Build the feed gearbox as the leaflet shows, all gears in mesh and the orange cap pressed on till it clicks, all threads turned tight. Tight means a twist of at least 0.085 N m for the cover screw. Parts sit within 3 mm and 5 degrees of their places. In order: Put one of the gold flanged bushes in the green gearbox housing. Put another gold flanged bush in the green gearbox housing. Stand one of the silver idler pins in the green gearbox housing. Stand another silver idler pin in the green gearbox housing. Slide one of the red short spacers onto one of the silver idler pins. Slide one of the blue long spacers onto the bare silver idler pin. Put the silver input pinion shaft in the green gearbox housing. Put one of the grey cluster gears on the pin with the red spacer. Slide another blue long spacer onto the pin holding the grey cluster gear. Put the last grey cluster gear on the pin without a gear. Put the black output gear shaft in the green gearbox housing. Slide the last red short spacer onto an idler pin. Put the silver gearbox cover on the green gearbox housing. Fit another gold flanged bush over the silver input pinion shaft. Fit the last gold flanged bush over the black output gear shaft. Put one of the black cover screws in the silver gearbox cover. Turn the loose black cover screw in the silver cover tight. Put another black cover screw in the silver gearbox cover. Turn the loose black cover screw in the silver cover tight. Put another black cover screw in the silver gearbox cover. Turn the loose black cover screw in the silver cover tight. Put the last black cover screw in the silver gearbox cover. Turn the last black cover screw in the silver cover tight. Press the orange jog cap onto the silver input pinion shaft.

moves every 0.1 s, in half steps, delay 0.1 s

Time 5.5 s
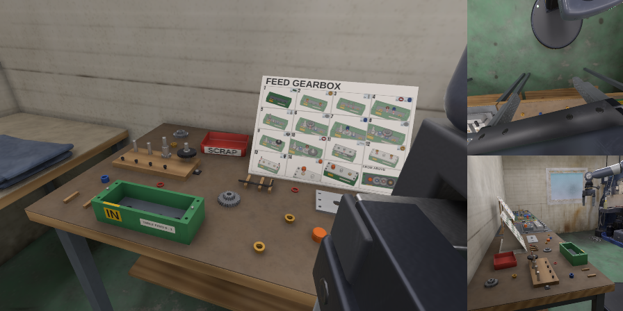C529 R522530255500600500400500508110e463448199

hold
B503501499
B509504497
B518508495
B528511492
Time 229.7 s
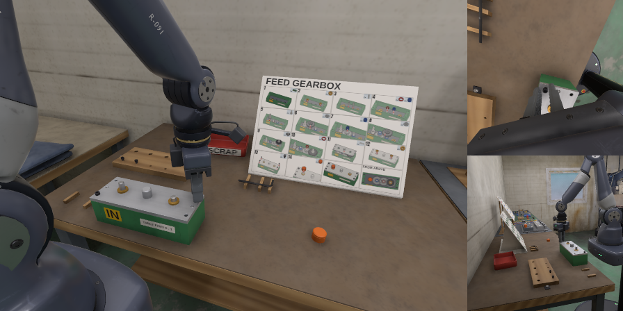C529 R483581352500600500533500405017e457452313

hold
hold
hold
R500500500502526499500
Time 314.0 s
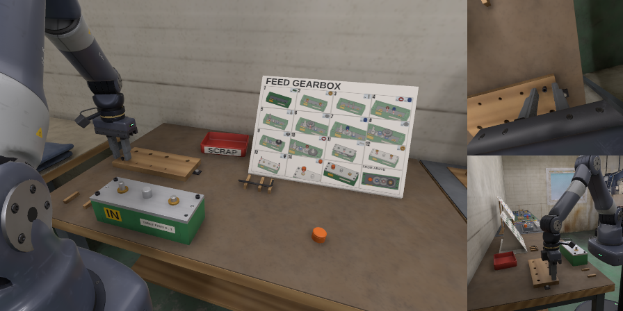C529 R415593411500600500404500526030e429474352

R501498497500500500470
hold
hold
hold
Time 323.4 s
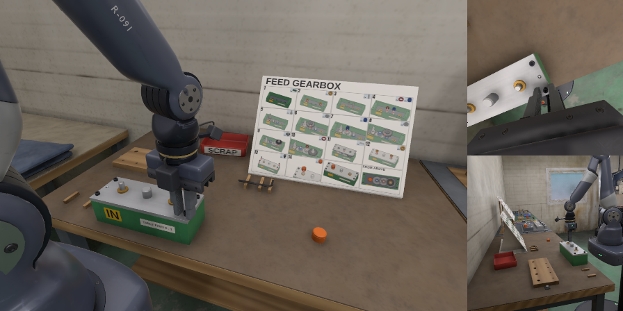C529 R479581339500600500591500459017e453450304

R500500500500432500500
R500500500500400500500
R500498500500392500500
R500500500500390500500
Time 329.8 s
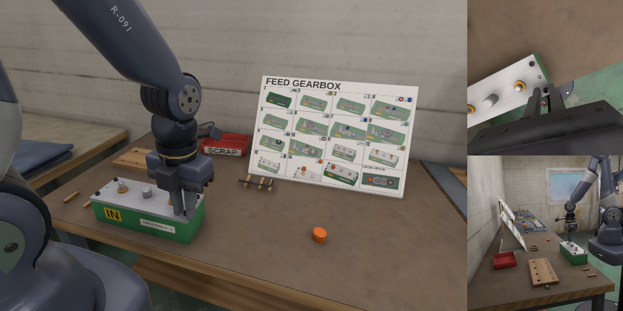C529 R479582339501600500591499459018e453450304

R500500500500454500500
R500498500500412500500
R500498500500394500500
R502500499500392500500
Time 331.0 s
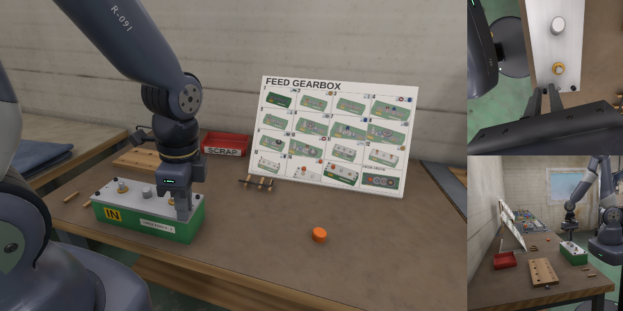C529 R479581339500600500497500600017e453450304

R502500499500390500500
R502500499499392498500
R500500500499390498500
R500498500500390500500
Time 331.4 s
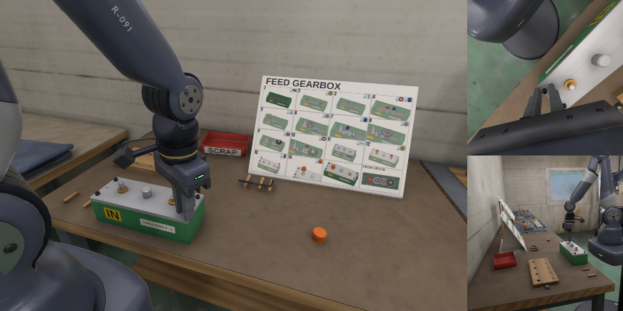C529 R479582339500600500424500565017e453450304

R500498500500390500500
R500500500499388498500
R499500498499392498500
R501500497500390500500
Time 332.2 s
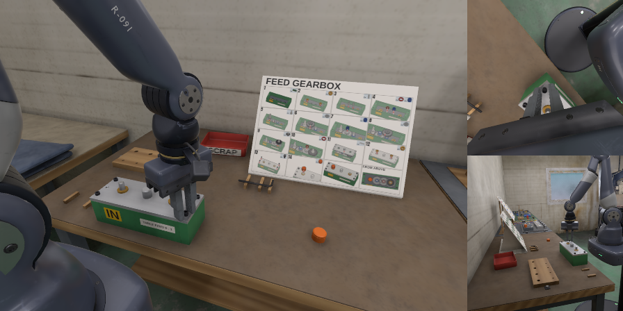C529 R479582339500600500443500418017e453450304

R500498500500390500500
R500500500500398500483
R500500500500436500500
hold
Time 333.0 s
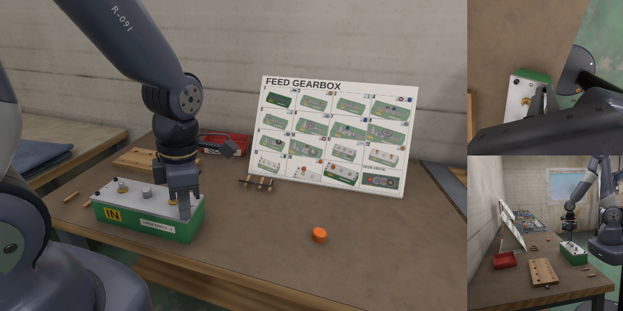C529 R479581339500600500528500404009e453450304

R500500500500608500500
R500500500500612500500
R500500500500610500500
R499500498500610500500
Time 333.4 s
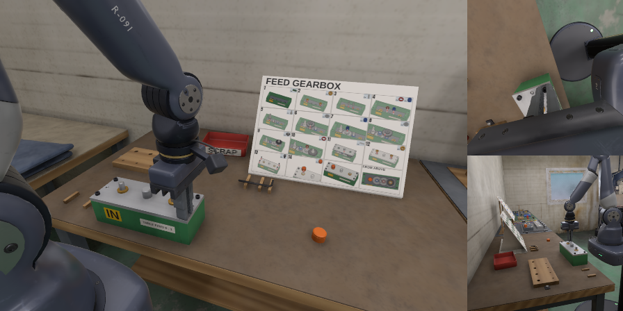C529 R479582339500600500456500410009e453450304

R499500498500608500500
R499500498501610502500
R499500496501610502500
R499500496501610502500
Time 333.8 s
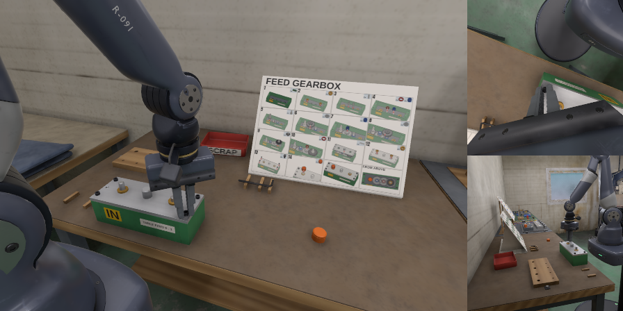C529 R479582339500600500404500472009e453450304

R497500497501610502500
R497500497499610503500
R497500497499610503500
R495500498501610502500
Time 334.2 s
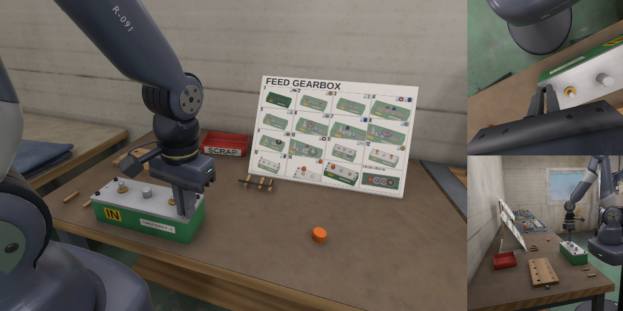C529 R479582339500600500415500553009e453450304

R495500498501610502500
R495500498501610502500
R496500500501610502500
R494500500501610502500
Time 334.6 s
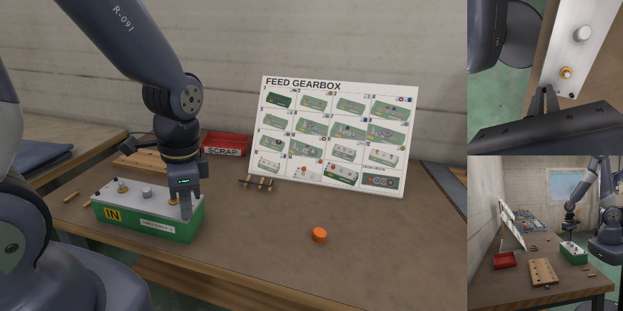C529 R480582339501600500483500599009e453450304

R494500500501610502500
R494500500501610504500
R494500502501608504500
R494500502501610502500
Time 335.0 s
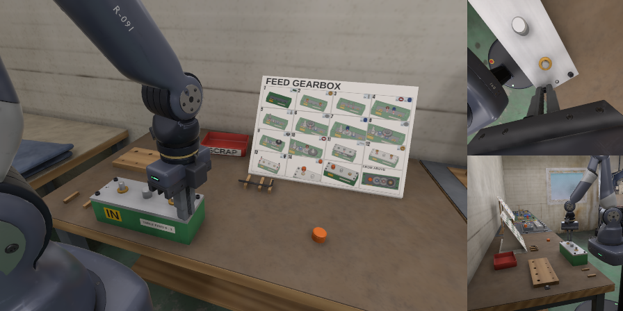C529 R479582339501600500561500579009e453450304

R496500501503612501500
R496500501503612501500
R497500503501610502500
R497500503501602502500
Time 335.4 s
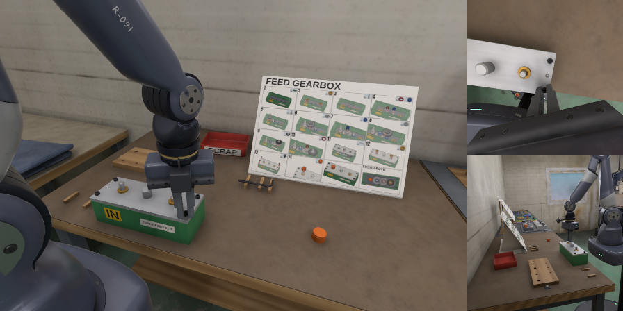C529 R479582339500600500600500507008e453450304

R497500503500564500500
hold
hold
R499500503503500501500
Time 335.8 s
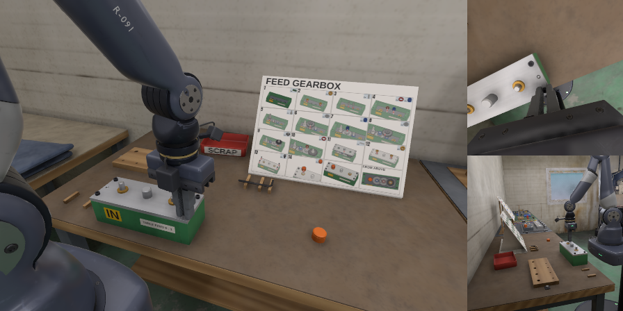C529 R479582339500600499591499459008e453450305

hold
hold
R499500503500498500510
R499500503500498500509
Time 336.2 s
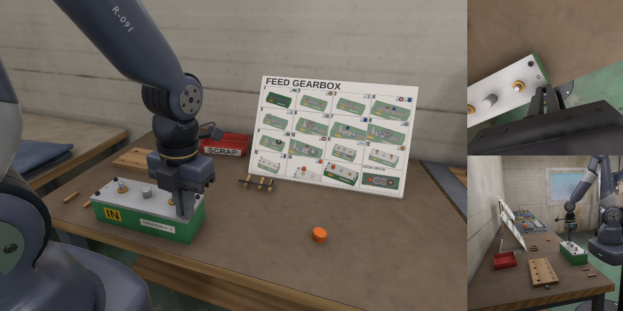C529 R479582339500600500591500458008e453450304

hold
R500498500
R500498500501492502500
R500500500500454500500
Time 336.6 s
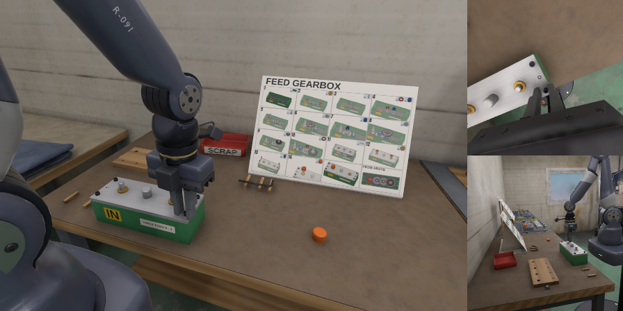C529 R479582339500600500591500459017e453450305

R500500500500412500500
R499500498500392500500
R501500497500390500500
R500500500500390500500
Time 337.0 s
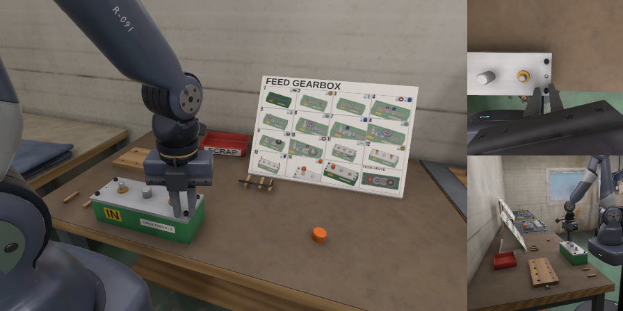C529 R479582339500600500600500503017e453450305

R500498500500390500500
R500498500500390500500
R502500499500390500500
R500500500500392500500
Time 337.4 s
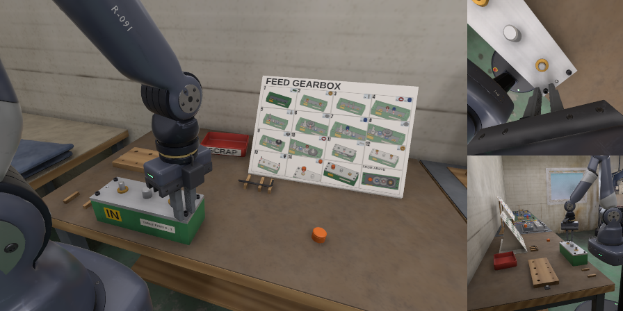C529 R479581339500600500556500583017e453450304

R500500500500392500500
R499500498500390500500
R502500499500388500500
R500498500500388500500
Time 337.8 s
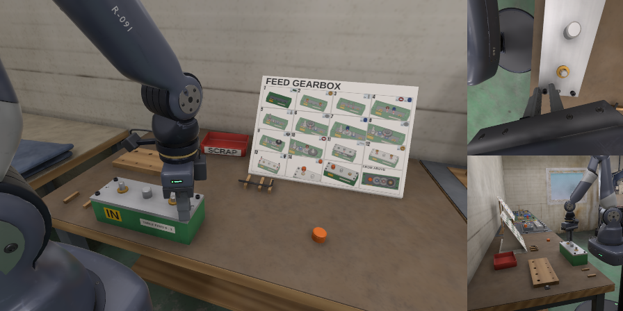C529 R479582339500600500477500597017e453450304

R500498500500390500500
R500500500499390498500
R502500499499392498500
R499500498500390500500
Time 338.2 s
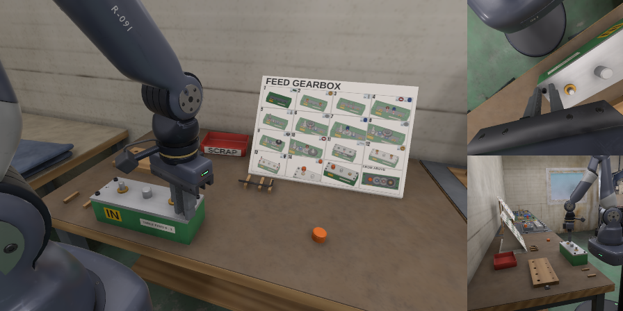C529 R479581339500600500412500548017e453450304

R500500500500390500500
R500500500500390500500
R502498499500390500500
R502498499499388498500
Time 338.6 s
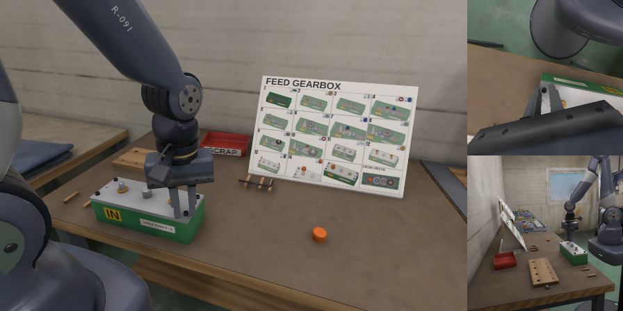C529 R479582339500600500405500467017e453450304

R500500500499388498500
R499500498500390500500
R499500498500390500500
R500500500500392500500
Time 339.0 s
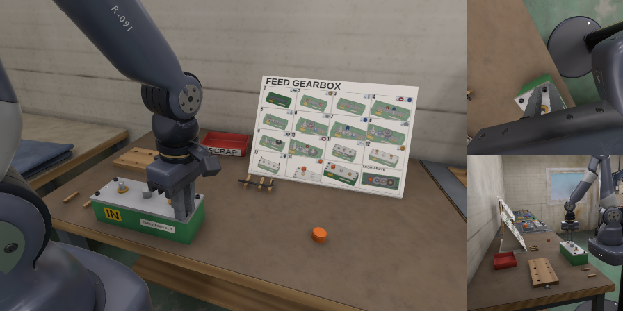C529 R479581339500600500462500407017e453450304

R500500500500398500483
R502498499500436500500
hold
hold
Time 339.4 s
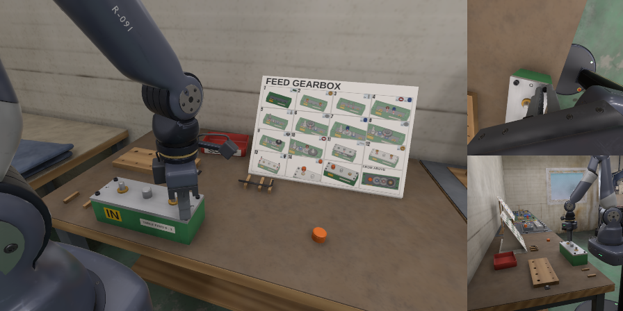C529 R479582339500600500529500404009e453450304

R501498502502508499500
R501498502502546499500
R501500502500588500500
R500500500500606500500
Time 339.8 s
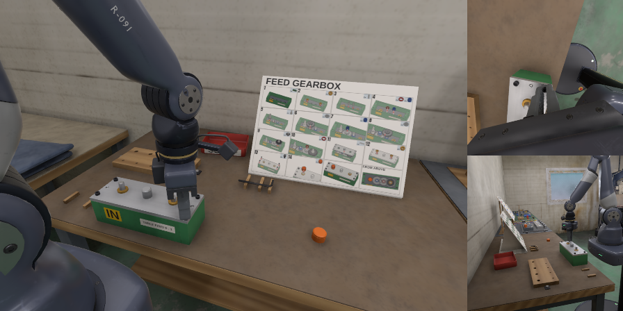C529 R479582339500600500516500401009e453450304

R500500500500612500500
R500500500500610500500
R499500498501608502500
R499500498501608502500
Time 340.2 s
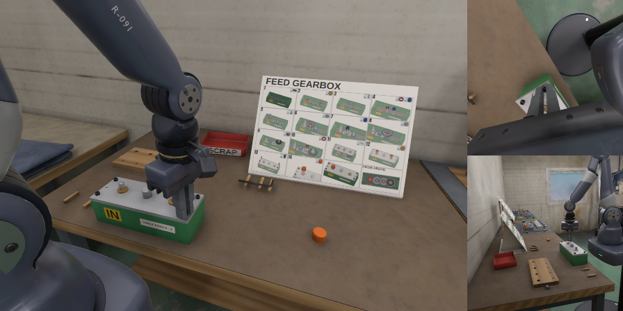C529 R479582339500600500438500422009e453450304

R499500498501612502500
R499500496500610500500
R499500496501610502500
R497500497499610503500
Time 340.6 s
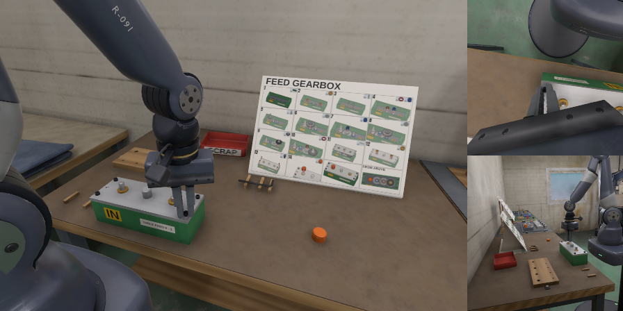C529 R479582339501600501400501493009e453450304

R497500497499610503500
R497500497501610502500
R495500498501610502500
R495500498501610502500
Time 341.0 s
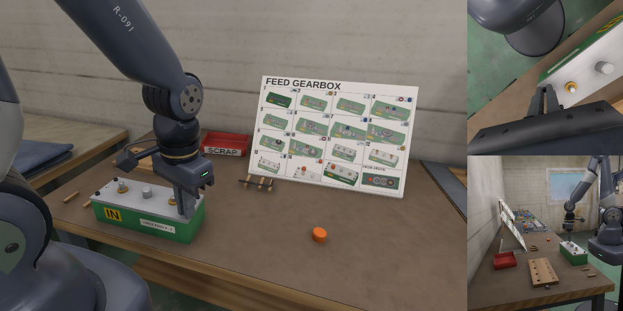C529 R480582339501600500428500569009e453450304

R495500498501610502500
R496500500501610504500
R494500500501612504500
R494500500501610502500
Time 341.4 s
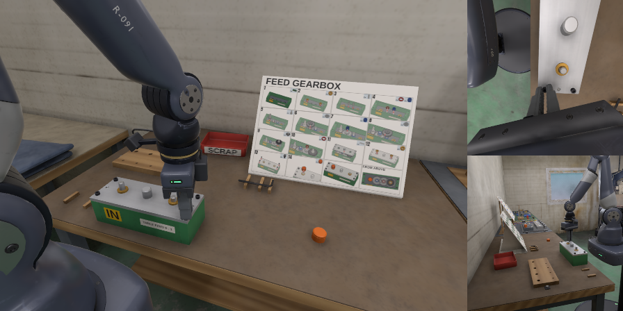C529 R480582339501600500503500600009e453450304

R494500500501610502500
R494500502501610502500
R494500502501610502500
R494500502503610501500
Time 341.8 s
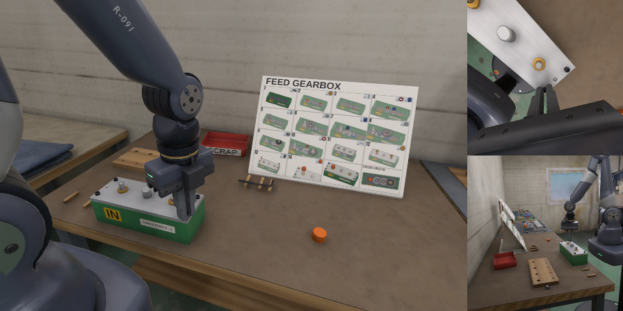C529 R479582339501600499577500564009e453450304

R496500501503610501500
R497500503503610501500
R497500503501604502500
R497498503501564502500
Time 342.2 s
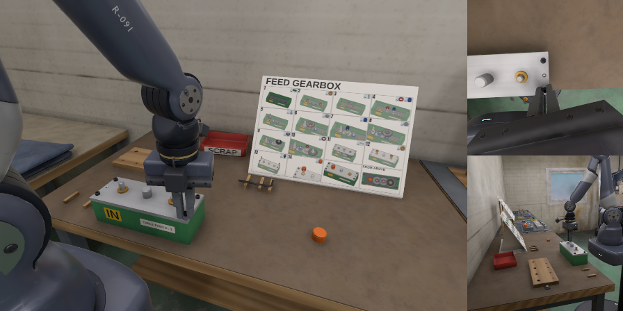C529 R479582339501600500599499486008e453450304

hold
hold
R499498503503500501500
hold
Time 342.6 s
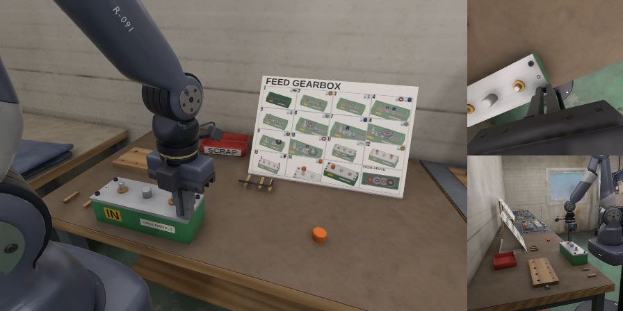C529 R479582339500600499591500459008e453450305

hold
R499498503500500500510
R499498503500500500509
hold
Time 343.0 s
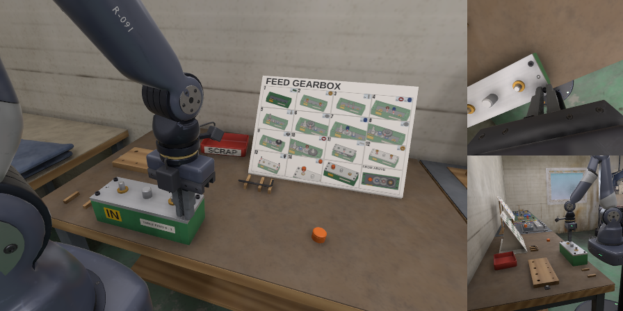C529 R479582339500600500591500458010e453450304

hold
R500500500500490500500
R500500500500452500500
R500500500500412500500
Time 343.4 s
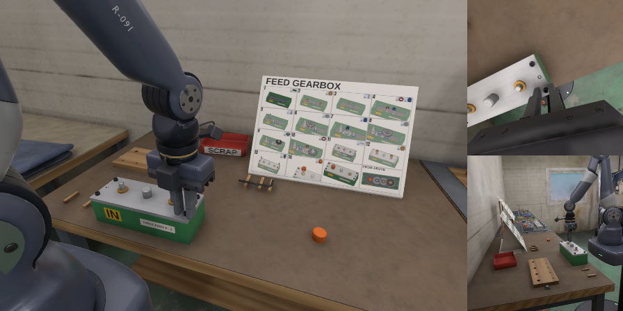C529 R479582339500600500592500461017e453450304

R499500498500394500500
R499500498500392500500
R500500500500390500500
R502500499500390500500
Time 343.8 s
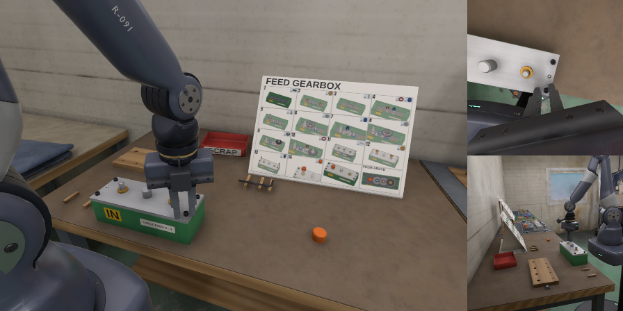C529 R479582339500600500597500523017e453450304

R502500499500392500500
R500500500500392500500
R500498500500390500500
R500498500500392500500
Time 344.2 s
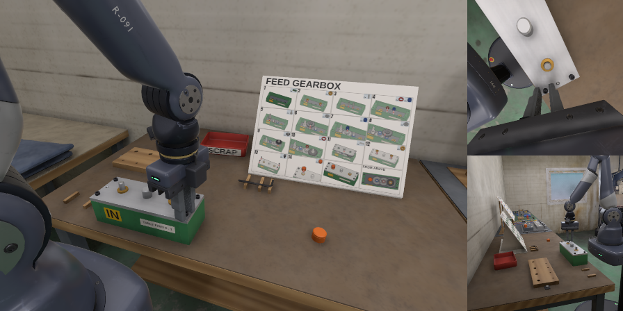C529 R479582339500600500549500587017e453450305

R500500500500392500500
R500500500500390500500
R499500498500392500500
R501500497500392500500
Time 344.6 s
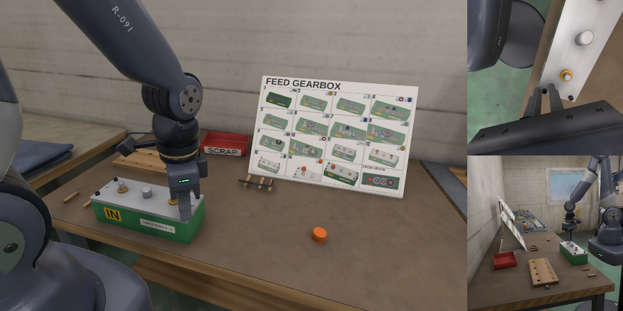C529 R479582339500600500458500591017e453450304

R502500499499392498500
R500498500499390498500
R500498500500390500500
R500500500500392500500
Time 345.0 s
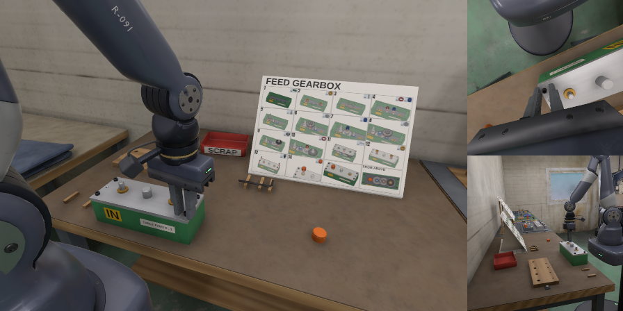C529 R479582339500600500405500531017e453450304

R500500500500390500500
R500500500500392500500
R502500499499392498500
R501500497499392498500
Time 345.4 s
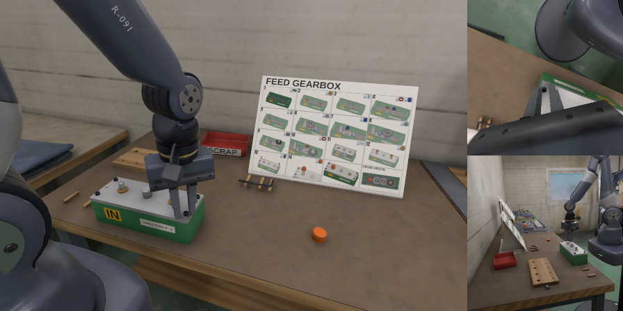C529 R479582339500600500413500451017e453450304

R499498498500390500500
R500498500500392500500
R500500500500392500500
R500500500500390500500
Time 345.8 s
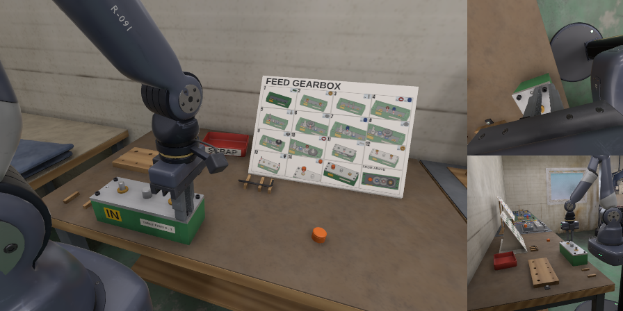C529 R479581339500600500477500403017e453450304

R500500500500390500500
R502500499500400500483
R502500499500438500500
R500498500500478500500
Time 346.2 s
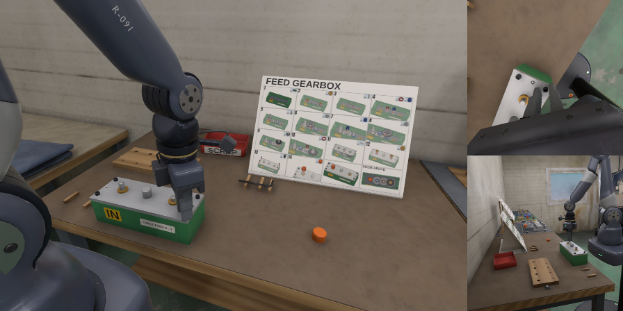C529 R479582339500600500555500416014e453450304

hold
R498498501502508499500
R498498501502548499500
R498498501500588500500
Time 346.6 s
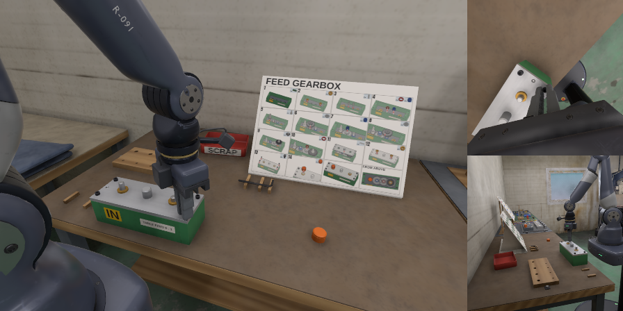C529 R479582339500600500561500421009e453450304

R498498501501606502500
R498500501501610502500
R500498500500610500500
R500498500500610500500
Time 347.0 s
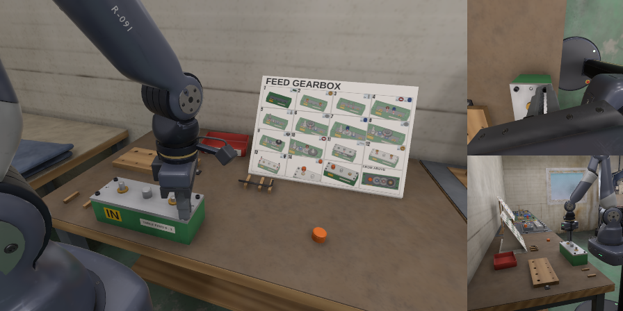C529 R479582339500600500493500400009e453450304

R500498500501612502500
R500498500501610502500
R497500499500610500500
R497500499500608500500
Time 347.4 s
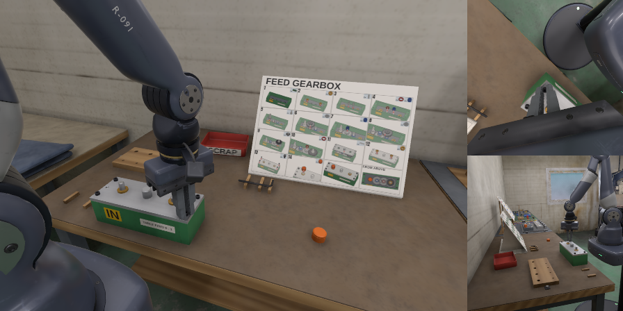C529 R479582339500600500421500439009e453450304

R497500499501610502500
R497498499501610502500
R497498499501610502500
R497500499501610502500
